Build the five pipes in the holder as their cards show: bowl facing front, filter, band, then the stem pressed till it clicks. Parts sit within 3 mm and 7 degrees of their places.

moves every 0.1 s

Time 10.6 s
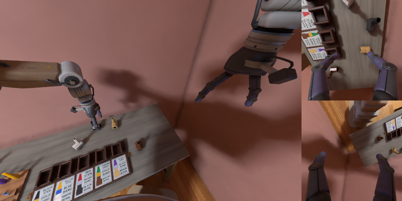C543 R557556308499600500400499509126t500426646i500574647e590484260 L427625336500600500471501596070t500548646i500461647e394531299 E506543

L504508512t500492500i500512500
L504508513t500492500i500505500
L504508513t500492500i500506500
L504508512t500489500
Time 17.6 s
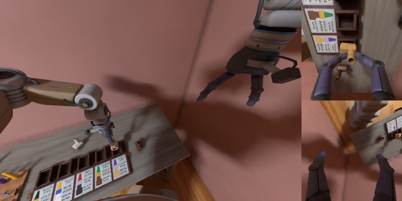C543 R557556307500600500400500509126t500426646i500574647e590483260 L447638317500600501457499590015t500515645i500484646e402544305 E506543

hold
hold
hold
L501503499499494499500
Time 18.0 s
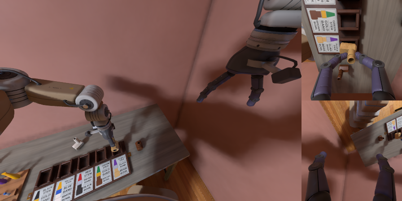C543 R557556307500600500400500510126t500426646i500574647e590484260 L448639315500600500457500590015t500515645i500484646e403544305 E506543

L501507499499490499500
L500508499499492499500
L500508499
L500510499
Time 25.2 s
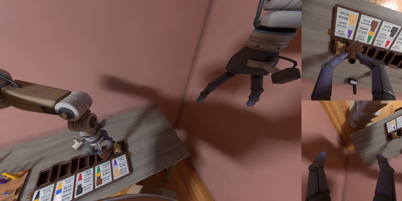C543 R557556307500600500400500510126t500426646i500574647e591484260 L441637303500600500429501430014t500516646i500485646e394542301 E506543

L471504506500455501500
L475503506500459501500
L482502505500471500500
L489501503500482500500e491499494
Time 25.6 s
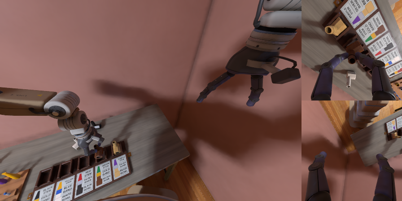C543 R557556307500600500400500510126t500426646i500574647e591484260 L429639306500600500480500402014t500516646i500485646e384545294 E506543

L496499500500492500500t500490496i500515494
Lt500494498i500509497
L501498499501500501500
hold
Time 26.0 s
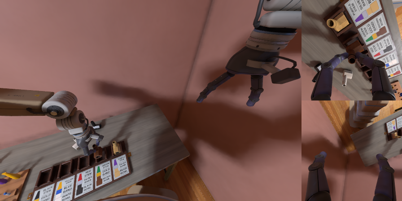C543 R557556307500600500400500510126t500426646i500574647e591484260 L428639306500600500487500401016t500517646i500485646e384544293 E506543

L501499499500500500500t500493497
hold
hold
hold
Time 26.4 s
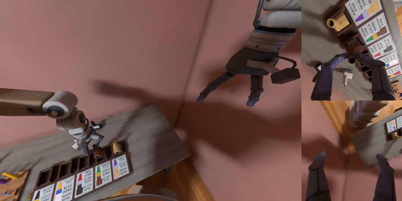C543 R557556307500600500400500510126t500426646i500574647e591484260 L428639306500600500487500401016t500517646i500485646e384544293 E506543

hold
hold
L502498498
hold
hold
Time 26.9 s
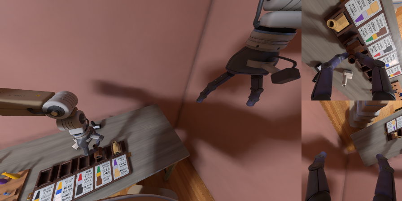C543 R557556307500600500400500510126t500426646i500574647e591484260 L428639306500600500487500401016t500517646i500485646e384544293 E506543

L501498499
hold
L501500499500500498500
L502502499499500495500
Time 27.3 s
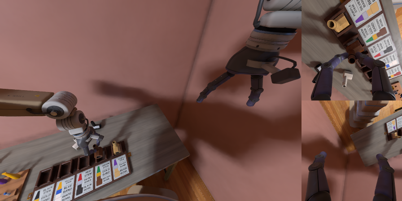C543 R557556307500600500400500510126t500426646i500574647e591484260 L428639306501600500487500401016t500517646i500485646e383544293 E506543

L502504499499500495500
L501506499
L501509499
L501512499
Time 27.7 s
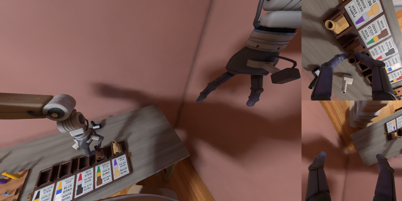C543 R557556307500600500400500510126t500426646i500574647e591484260 L429644306505600499487500401016t500517646i500485646e382547291 E506543

L501512499
L501510499
L500506499
hold
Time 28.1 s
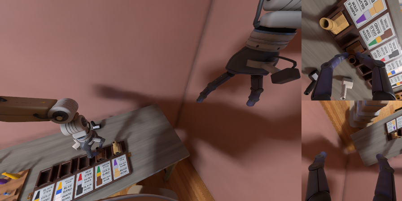C543 R557556307500600500400500510126t500426646i500574647e591484260 L429648306505600499487500401016t500517646i500485646e382550292 E506543

hold
hold
Lt500496499i500505499
Lt500500501i500501500
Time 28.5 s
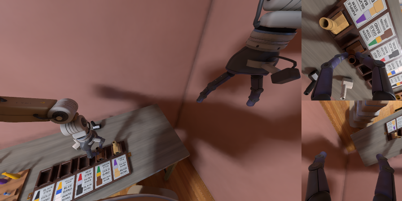C543 R557556307500600500400500510126t500426646i500574647e591484260 L429648306506600499487500401016t500517646i500484647e382550292 E506543

L501498499500501500500t500502500i500498500
Lt500504499i500496499
L501498499500501500500t500510499i500489499
L501496499t500509500i500490500
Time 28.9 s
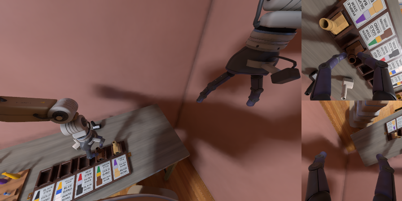C543 R557556307500600500400500510126t500426646i500574647e591484260 L429648306506600499486500401031t500525646i500477646e382550292 E506543

L501490499501501500500
L500483499501502500500
L497477500500507500500
L493475503500512501500
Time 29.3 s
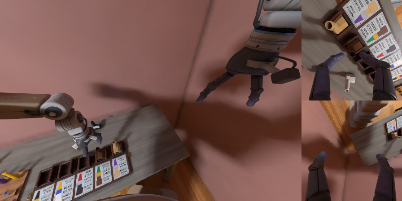C543 R557556307500600500400500510126t500426646i500574647e591484260 L428642307506600499481501402039t500528646i500473646e381546290 E506543

L486481507501515501500
L481489511501517501500e494490493
L478496514501518501500
L476500517501518501500
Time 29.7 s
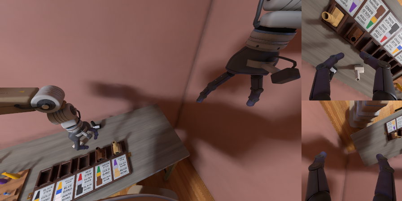C543 R557556308500600500400500510126t500426646i500574647e591484260 L419637313505600499454502411039t500528646i500473646e377542287 E506543

L476502519501518501500
L478502520501518501500
L480502521501518502500
L482502523501518502500
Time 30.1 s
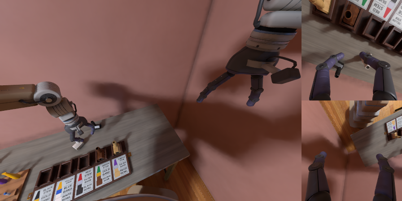C543 R557556307500600500400500510126t500426646i500574647e591484260 L409638322503600499432501427039t500528646i500473646e377542286 E506543

L485502525501518501500
L486502527501518501500
L489501527501518501500
L491501528502518501500
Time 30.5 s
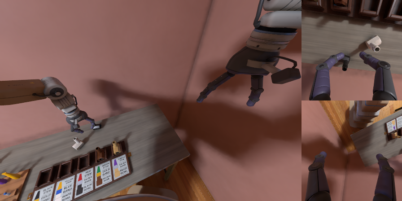C543 R557556307500600500400500510126t500426646i500574647e591484260 L403640335502600499414502448039t500528646i500473646e382543291 E506543

L493501528502518502500
L495501529501518502500
L497501528501517501500
L499501524501514501500
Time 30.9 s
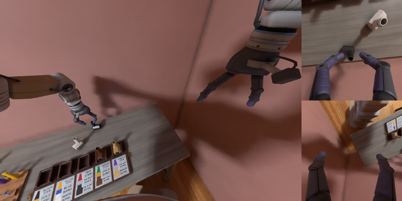C543 R557556307500600500400500510126t500426646i500574647e591484260 L400641347501600499404501472039t500528646i500473646e391544299 E506543

L499500518501511501500
L500499511501507501500
L501498504
hold
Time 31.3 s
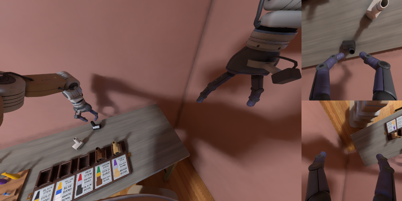C543 R557556307500600500400500510126t500426646i500574647e591484260 L400642352500600500402500481039t500528646i500473646e398545303 E506543

L501498498
L501498498500500500500
hold
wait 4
L501498497
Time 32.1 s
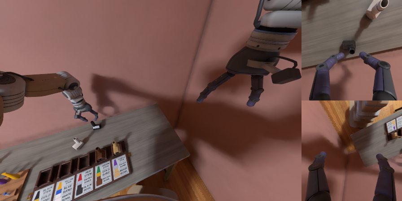C543 R557556307500600500400500510126t500426646i500574647e591484260 L400642352500600500402500481039t500528646i500473646e398545303 E506543

hold
hold
hold
L501506498t500495500i500505500
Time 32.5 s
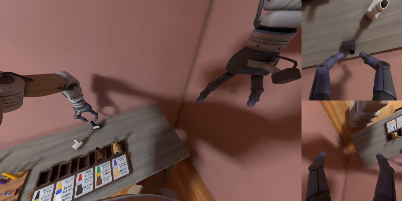C543 R557556307500600500400500510126t500426646i500574647e591484260 L400642352500600500402500481039t500528646i500473646e398545303 E506543

L501514498
L500517497t500495500i500505500
L500517498t500495500i500505500
L501513498t500496500i500505500
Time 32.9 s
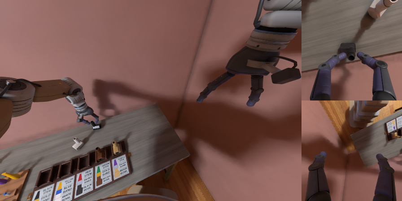C543 R557556307500600500400500510126t500426646i500574647e591484260 L400650352500600500402500481025t500521646i500479646e400551303 E506543

L502507498t500496500i500505500
L501502498t500496500i500505500
L501499498500501500500t500496500i500505500
Lt500499500i500501500
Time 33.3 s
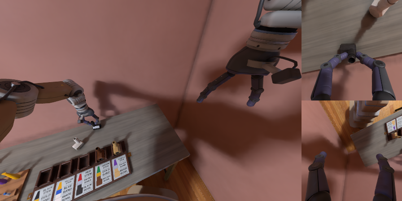C543 R557556307500600500400500510126t500426646i500574647e591484260 L400652352500600500402500482018t500518646i500483647e401552304 E506543

Lt500494497i500510496
L501496498t500488495i500519492
L501494498t500484493i500523489
L501492498t500485494
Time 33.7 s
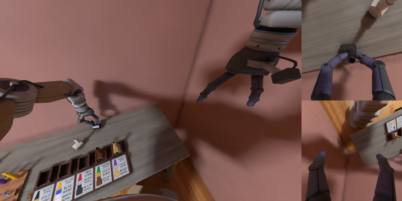C543 R557556307500600500400500510126t500426646i500574647e591484260 L400651352500600500402500482015t500516645i500484646e400552303 E506543

L501491497501501500500t500485494i500523490
L502487493501504500500t500490496i500516494
L503484487500508500500t500494498i500510497
L503486480500513500500
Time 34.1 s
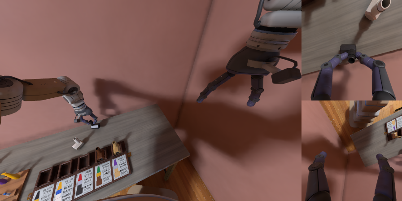C543 R557556307500600500400500510126t500426646i500574647e591484260 L400646349500600500401500488016t500516645i500484646e396547301 E506543

L504491475499517501500
L504493473499518500500
L505493473500518500500
L505493473500518500500e482497487
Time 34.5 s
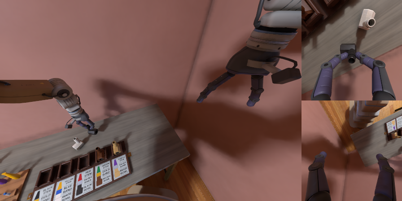C543 R557556307500600500400500510126t500426646i500574647e591484260 L402644338500600500401500514016t500517646i500484647e386543295 E506543

L505493474499518500500e484502488
L504494473499518500500e487499488
L504494474500518500500
L505493474500518500500
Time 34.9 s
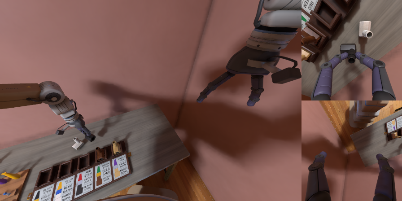C543 R557556307500600500400500510126t500426646i500574647e591484260 L404641326500600501410499544016t500517646i500484647e379542289 E506543

L505493473499518500500
L505494474499518500500e488504488
L504494474500518500500
L504495474500518500500
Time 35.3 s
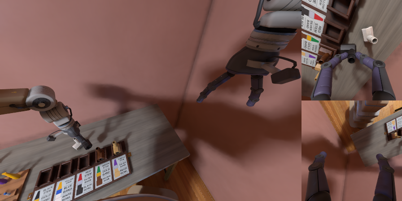C543 R557556307500600500400500510126t500426646i500574647e591484260 L406639315500600501426499567016t500517646i500484647e374542282 E506543

L505495474499517500500
L505497473499517500500
L505499473500518500500
L504499474500518500500
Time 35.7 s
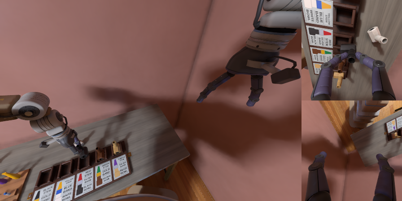C543 R557556308500600500400500510126t500426646i500574647e591484260 L407639305500600501444499583016t500517646i500484647e370543277 E506543

L504499477499516500500
L503499483499511500500
L503499488499507500500
L502499494
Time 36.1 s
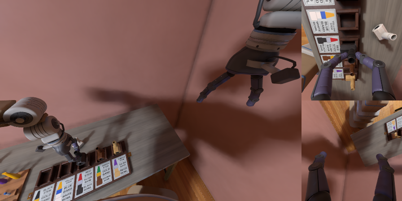C543 R557556308500600500400500510126t500426646i500574647e591484261 L408639298500600500460500592016t500517646i500484647e368544275 E506543

L501498497500501500500
hold
hold
hold
hold
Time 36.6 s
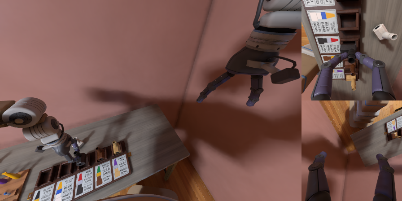C543 R557556308500600500400500510126t500426646i500574647e591484261 L408639298500600500461500592016t500517646i500484647e368544274 E506543

L501499500
hold
L501499500
hold
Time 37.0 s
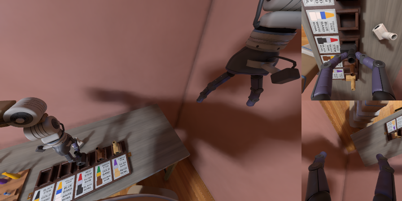C543 R557556308500600500400500510126t500426646i500574647e591484261 L408639298500600500461500592016t500517646i500484647e368544275 E506543

hold
hold
L500501499499500500500
L499504500
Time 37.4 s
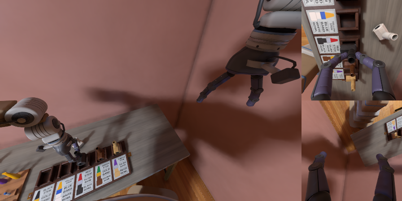C543 R557556308500600500400500510126t500426646i500574647e591484261 L408640298500600499461501592016t500517646i500484647e369544275 E506543

L499506500499499500500
L500507499
L501510499
L501513499
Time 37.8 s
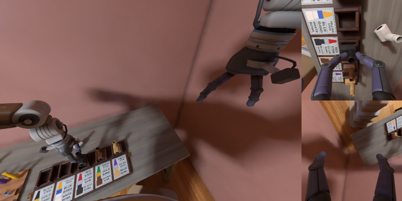C543 R557556308500600500400500510126t500426646i500574647e591484261 L408644298500600498460502592016t500517646i500484647e369546276 E506543

L501512498
L501508499
L501503499
hold
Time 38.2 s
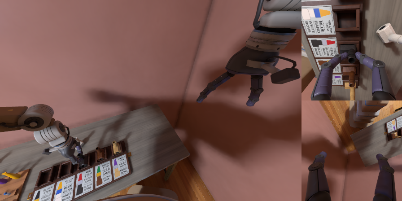C543 R557556308500600500400500510126t500426646i500574647e591484261 L408648298500600498460502592016t500517646i500484647e370548277 E506543

hold
hold
Lt500497499i500506498
L501498499500501500500t500499500i500501500
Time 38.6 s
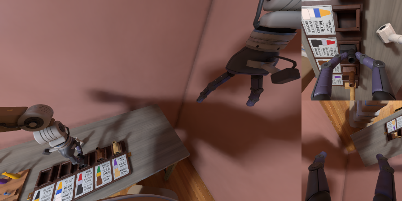C543 R557556308500600500400500510126t500426646i500574647e591484261 L408648298500600498460502592017t500517646i500484647e370548277 E506543

Lt500502500i500498500
L501498499500501500500t500504500i500496500
Lt500511500i500490500
L501496499500501500500t500509500i500490500
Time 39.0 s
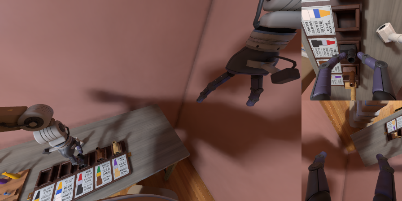C543 R557556308500600500400500510126t500426646i500574647e591484261 L408648298500600498461502592032t500525646i500477647e370547277 E506543

L500489499i500493500
L499480499501502500500
L492469498501505500500
L482463497500508500500
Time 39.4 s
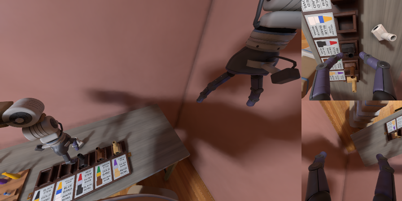C543 R557556307500600500400500510126t500426646i500574647e591484260 L405638298501600499467501594040t500528646i500472647e367545273 E506543

L466473501500510501500
L454488507500511501500
L451495517500511500500
L456496527500511500500
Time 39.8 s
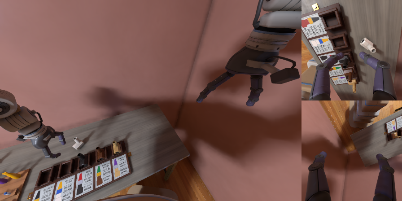C543 R557556308500600500400500510126t500426646i500574647e591484261 L386633304501600499482501598040t500528646i500472647e363544261 E506543

L466496535501510501500
L475495539501510501500
L484495532501508501500
L492497521501505501500
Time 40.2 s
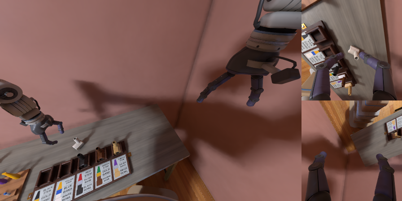C543 R558556308500600500400500510126t500426646i500574647e591484260 L376632317501600499494501600040t500528646i500472647e366543269 E506543

L497498509
hold
L501498499501500501500
hold
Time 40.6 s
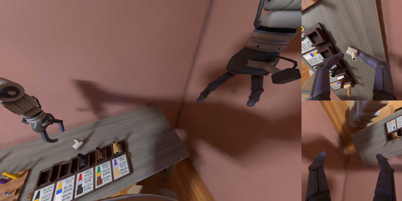C543 R557556307500600500400500510126t500426646i500574647e591484260 L375632320500600500496500600040t500528646i500472647e367542271 E506543

hold
B498503500
B494508500
B490514500
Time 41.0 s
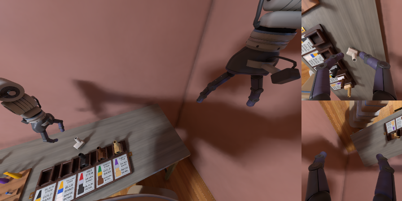C543 R557556307500600500400500509126t500426646i500574647e591484260 L375631319500600500496500600040t500528646i500472647e366542270 E506543

B485519501
B481525501
B478529501
B475534501
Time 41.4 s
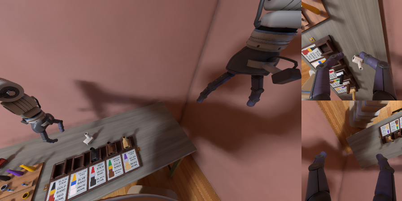C543 R557556307500600500400500509126t500426646i500574647e593484261 L375632319500600500496500600040t500528646i500472647e368542271 E506543

B473536501
B471539501
B470541501
B468543501
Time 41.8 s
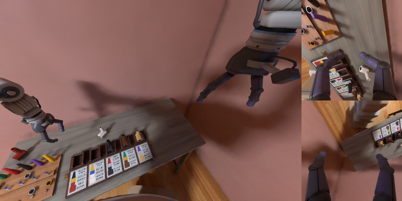C543 R557556307500600500400500510126t500426646i500574647e591484260 L375632319500600500496500600040t500528646i500472647e366542270 E506543

B468543501
B467543501
B469540501
B471539501
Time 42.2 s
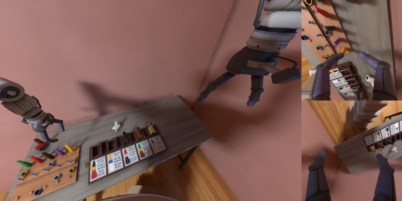C543 R558556308500600500400500509126t500426646i500574647e592484261 L376632320500600500496500600040t500528646i500472647e367542271 E506543

B473537501
B475534501
B478529500
B482524500
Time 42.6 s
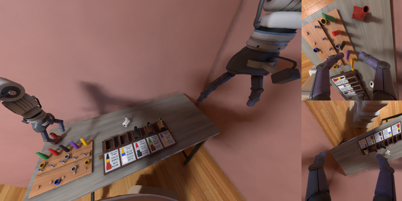C543 R558556308500600500400500510126t500426646i500574647e592484261 L376632320500600500496500600040t500528646i500472647e368542271 E506543

B486519501
B490514501
L502498500 B493509500
hold
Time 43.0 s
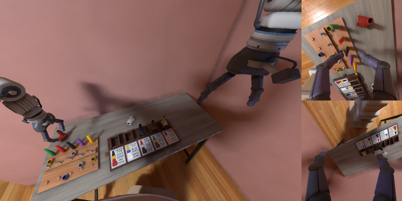C543 R558556308500600500400500510126t500426646i500574647e592484261 L376632320500600500496500600040t500528646i500472647e368542272 E506543

hold
hold
hold
hold
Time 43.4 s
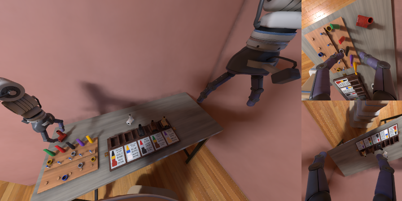C543 R557556308500600500400500509126t500426646i500574647e591484260 L375632320500600500496500600040t500528646i500472647e366542271 E506543

hold
hold
hold
L496500502500502500500
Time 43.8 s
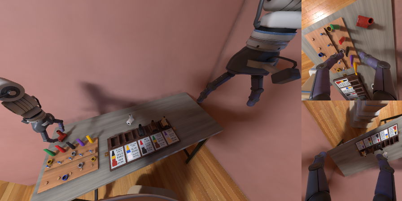C543 R557556308500600500400500509126t500426646i500574647e591484261 L375632320500600500497500600040t500528646i500472647e367542271 E506543

L489504507500504500500
L479509514500507500500
L469513520500511501500
L464515523501512501500
